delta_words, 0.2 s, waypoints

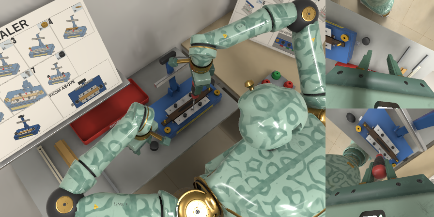R 122 865 570, 1 100 1, -16 -1 99, 29. L -62 953 388, -1 100 0, -64 0 -77, 44. Base. Camera 1096, 1 87 49, 100 -1 0

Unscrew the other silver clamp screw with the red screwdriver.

R down 1 away 1 ccw 32 close 28 L right 0 B500500500
